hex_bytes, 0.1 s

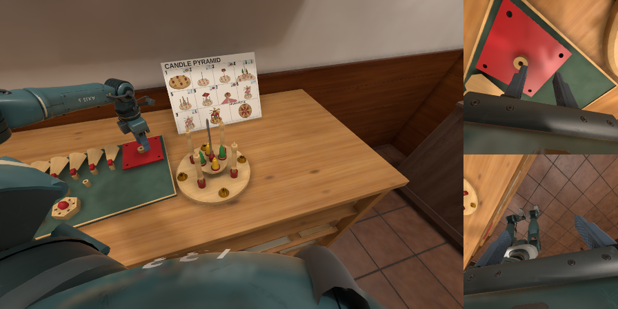R 402 22 138, 0 100 0, 92 0 -39, 110. L -328 471 512, 0 100 -1, 71 -1 -70, 44. Base. Head 23 46. Camera 556, 0 72 70, 100 0 0

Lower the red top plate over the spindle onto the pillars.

8008008008008008000007EB78184D80A805816989800800800800800
